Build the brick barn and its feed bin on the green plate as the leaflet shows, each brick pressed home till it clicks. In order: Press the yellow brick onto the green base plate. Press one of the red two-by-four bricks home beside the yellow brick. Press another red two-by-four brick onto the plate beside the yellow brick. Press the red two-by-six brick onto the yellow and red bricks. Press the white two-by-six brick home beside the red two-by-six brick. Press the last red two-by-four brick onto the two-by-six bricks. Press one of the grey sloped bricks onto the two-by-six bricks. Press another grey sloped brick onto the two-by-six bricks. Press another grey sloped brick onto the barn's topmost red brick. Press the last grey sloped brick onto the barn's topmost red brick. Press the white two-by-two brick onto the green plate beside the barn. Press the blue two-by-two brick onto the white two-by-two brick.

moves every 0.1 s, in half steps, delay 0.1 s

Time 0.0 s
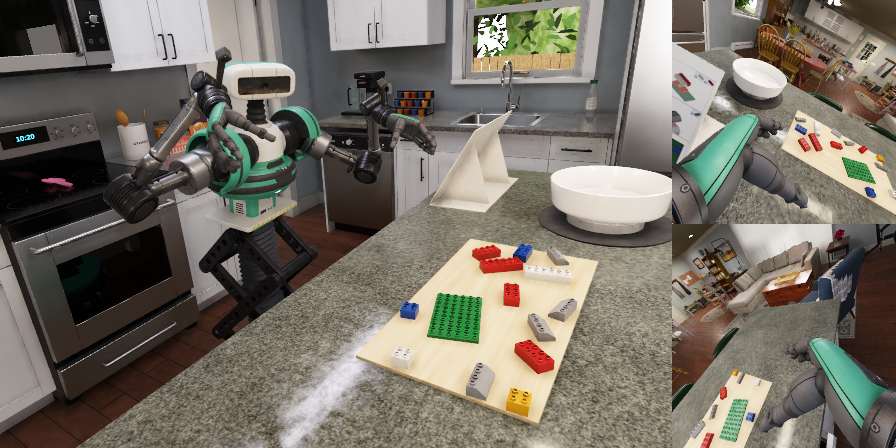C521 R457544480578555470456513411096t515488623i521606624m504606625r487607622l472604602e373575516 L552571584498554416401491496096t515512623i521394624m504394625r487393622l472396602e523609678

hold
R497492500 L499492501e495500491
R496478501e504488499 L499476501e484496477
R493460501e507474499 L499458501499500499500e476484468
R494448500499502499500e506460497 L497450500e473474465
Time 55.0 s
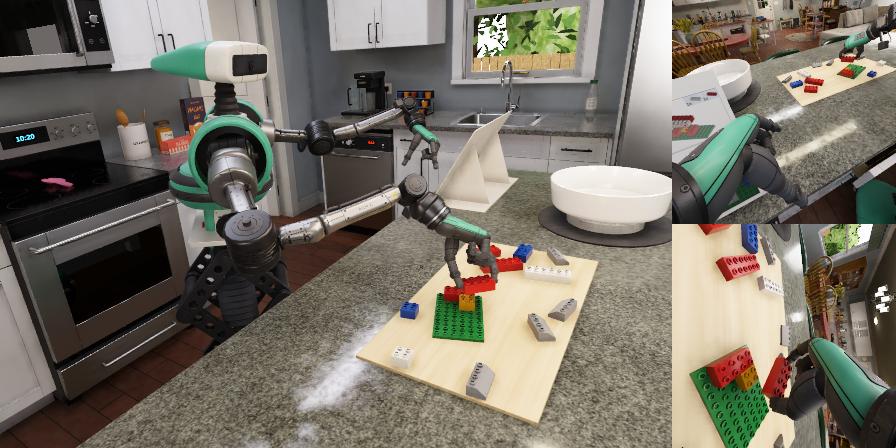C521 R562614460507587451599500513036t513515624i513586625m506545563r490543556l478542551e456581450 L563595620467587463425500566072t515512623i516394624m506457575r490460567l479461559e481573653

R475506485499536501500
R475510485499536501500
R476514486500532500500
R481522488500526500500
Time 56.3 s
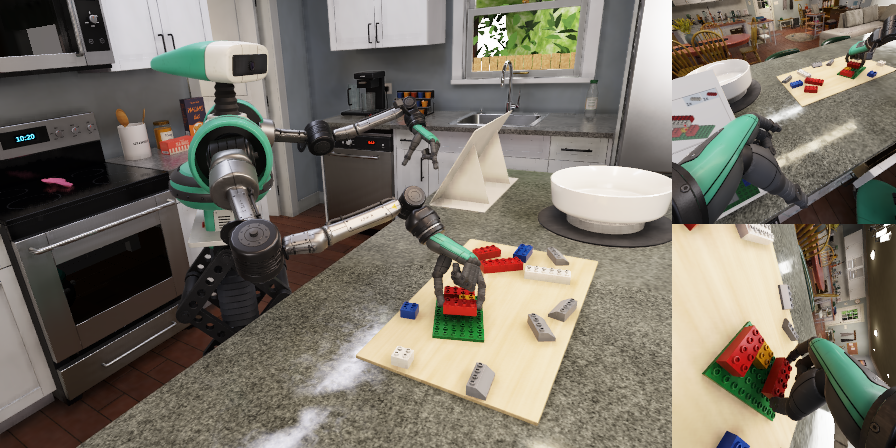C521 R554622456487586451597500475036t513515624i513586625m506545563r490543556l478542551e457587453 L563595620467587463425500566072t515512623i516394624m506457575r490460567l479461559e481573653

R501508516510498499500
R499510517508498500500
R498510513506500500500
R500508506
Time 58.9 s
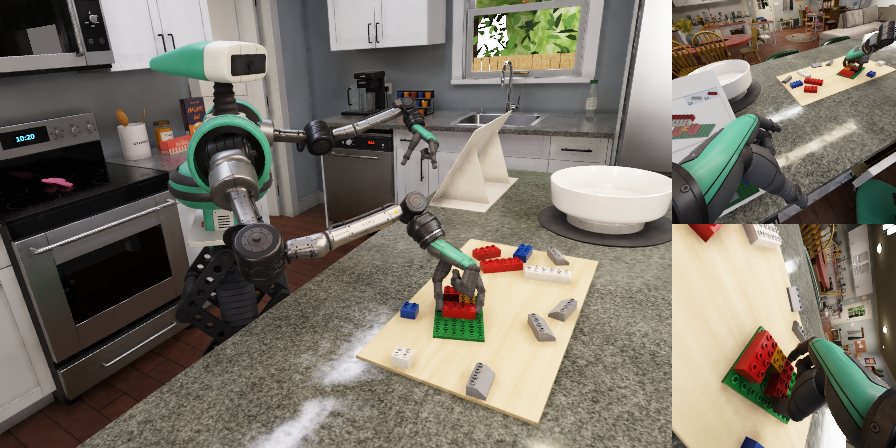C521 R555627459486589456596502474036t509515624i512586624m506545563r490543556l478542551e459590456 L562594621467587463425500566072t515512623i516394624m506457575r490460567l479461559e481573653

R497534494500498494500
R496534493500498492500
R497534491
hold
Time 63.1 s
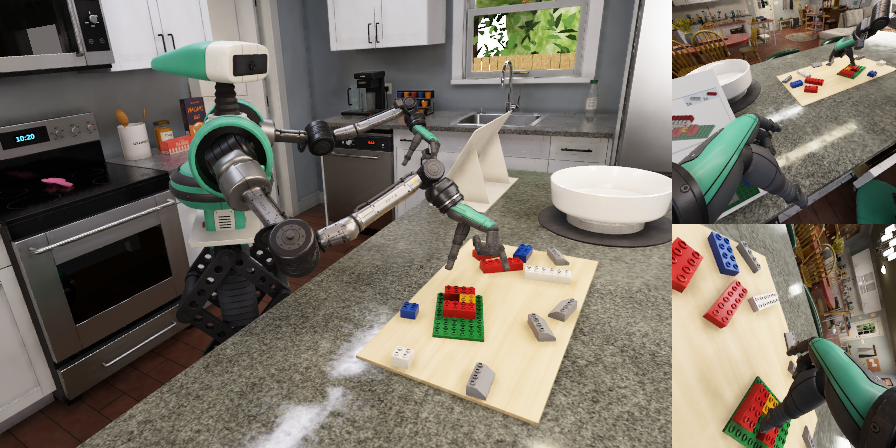C521 R572613480495592462599501488072t515487623i516605624m506543574r490540566l479539559e474592465 L563595620467587463425500566072t515512623i516394624m506457575r490460567l479461559e481573654

R568508582510484499500
R566516578510484499500
R561520572509484497500
R550520560509488497500
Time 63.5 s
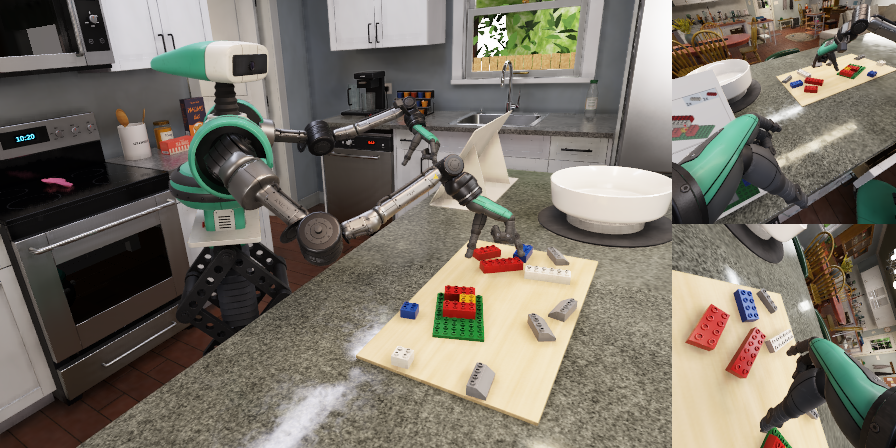C521 R586615497499595469600501500072t515488623i516605624m506543574r490540566l479539559e486593478 L563595620467587463425500566072t515512623i516394624m506457575r490460567l479461559e481573654

R541518547506490497500
R527514532504494499500
R518508522504496499500
R508504509
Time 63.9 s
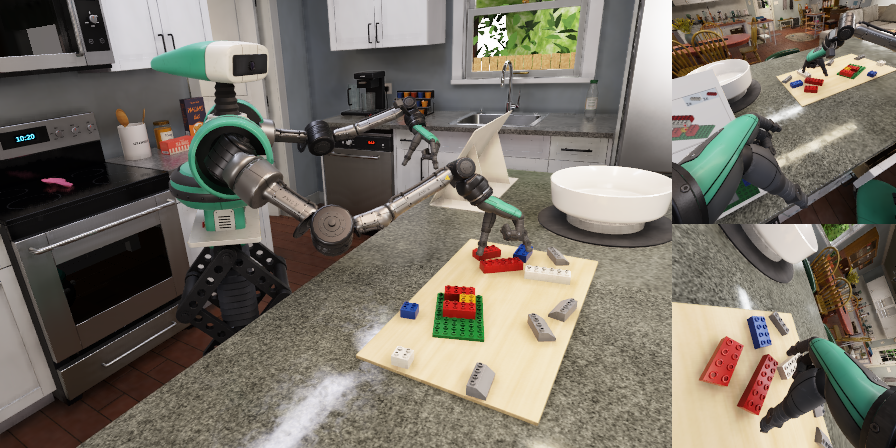C521 R594618506501596472600500506072t515488623i516605624m506543574r490540566l479539559e492593487 L563595620467587463425500566072t515512623i516394624m506457575r490460567l479461559e481573654

R503502503
hold
hold
hold
hold
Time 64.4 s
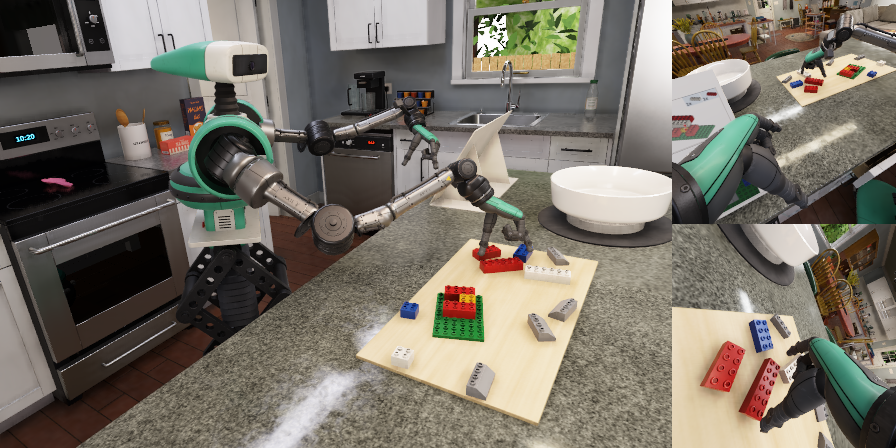C521 R595619508502596473600500507072t515488623i516605624m506543574r490540566l479539559e493593488 L563595620467587463425500566072t515512623i516394624m506457575r490460567l479461559e481573654

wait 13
R492508500500498500500
R486520502499496499500
R487528501
R494530500499498501500
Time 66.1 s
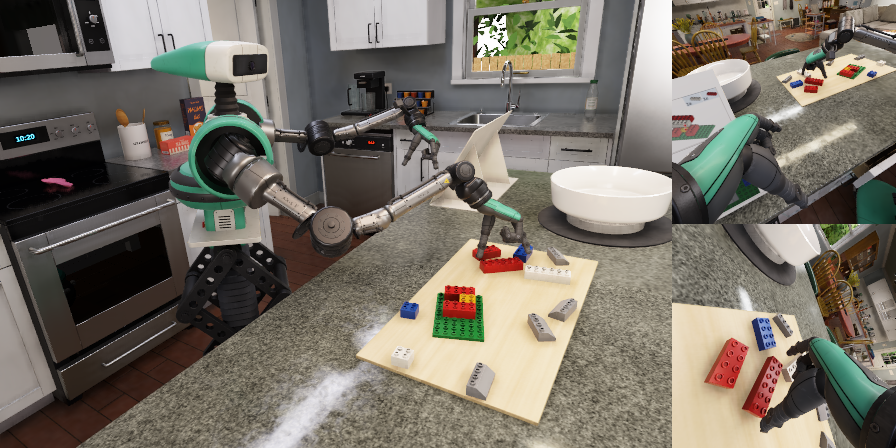C521 R594621508503596473600499509072t515488623i516605624m506543574r490540566l479539559e491594487 L563595620467587463425500566072t515512623i516394624m506457575r490460567l479461559e481573654

R499524499
R500518500500500500500
hold
hold
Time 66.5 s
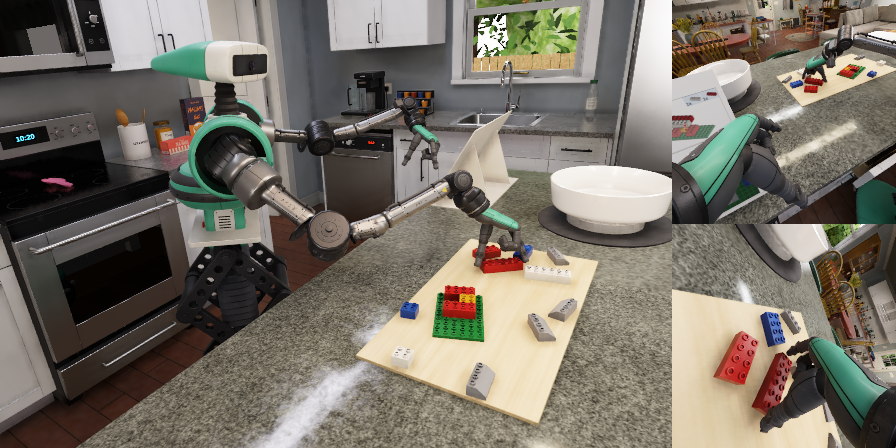C521 R593626508503596472600500509072t515488623i516605624m506543574r490540566l479539559e490596487 L563595620467587463425500566072t515512623i516394624m506457575r490460567l479461559e481573654

hold
hold
R500500500
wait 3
Rt500505502i499489502
hold
Ri500490501
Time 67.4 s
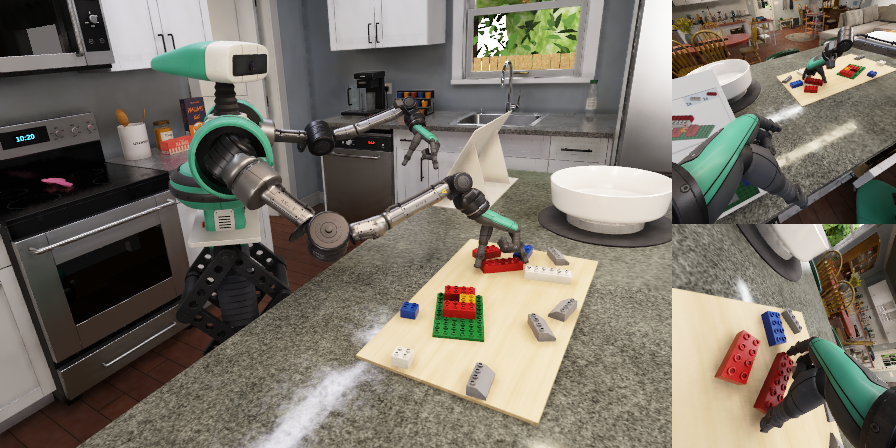C521 R593626508503596472600500509070t515488623i515603624m506543574r490540566l479539559e490596487 L563595620467587463425500566072t515512623i516394624m506457575r490460567l479461559e481573654

Rt500509502i501489501
Rt500529504i501472501m500500498r500501498l500500498
Rt501547502i503456497m500500497r500500497
Rt502553500i504451494m500500497l501500497
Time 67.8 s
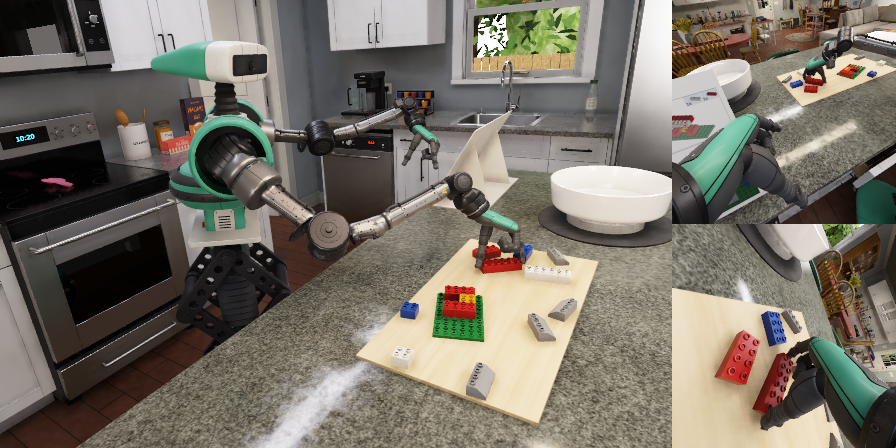C521 R593626508503596472600500509064t515490624i515596625m506543573r490540565l479539559e490596487 L563595620467587463425500566072t515512623i516394624m506457575r490460567l479461559e481573654

Rt502553499i504450492m500500497r500500497
R500488500m500500497r500500497l501501498
R499468499500498500500t503552499m500500497r500500497l501501498
R490452490500490500500m500500497r500500497l500500498
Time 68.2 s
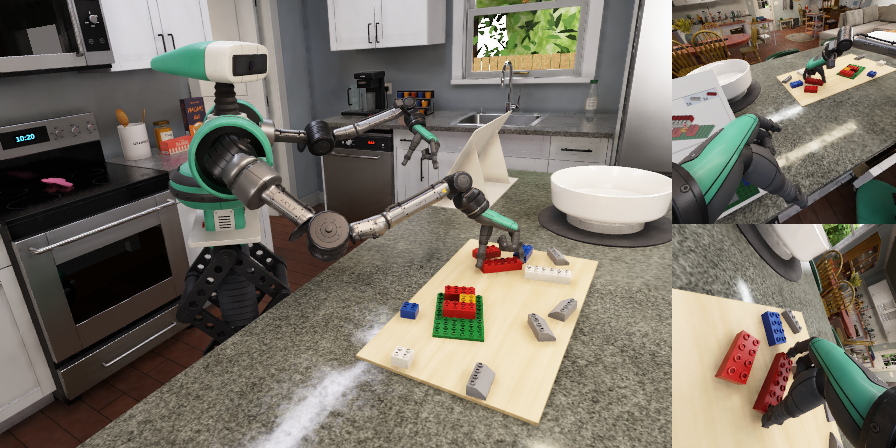C521 R593626508503596472600500509063t515492624i516596625m507544569r490540561l479540556e490596487 L563595620467587463425500566072t515512623i516394624m506457575r490460567l479461559e481573654

R480446475500478500500m500500497l500500498
R469456461500468500500t503551499m500500497r500501497l500500498
R464468452500464500500e461486435
R462478450501462501500i503448492m500501498l500501498
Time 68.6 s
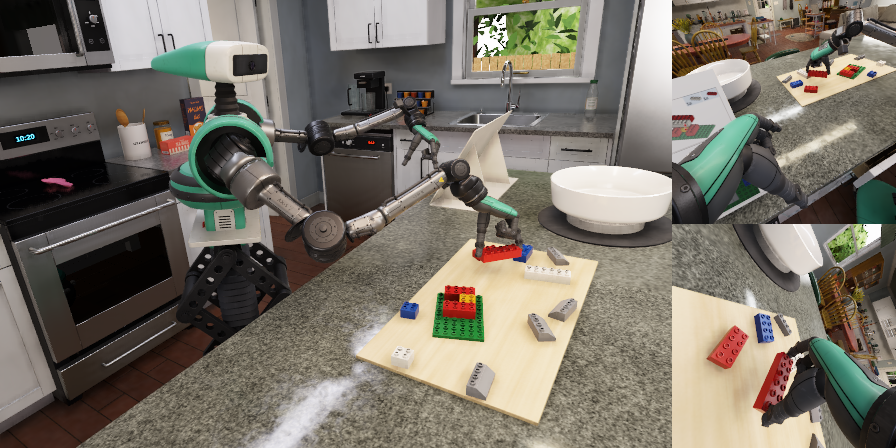C521 R589616503507596473597500523062t515493625i516597625m507544565r491540558l479540553e487594480 L563595620467587463425500566072t515512623i516394624m506457575r490460567l479461559e481573653

R464482452501460501500
R462486453501460501500m500501498r499501499
R462486453501460499500
R464490452500460500500
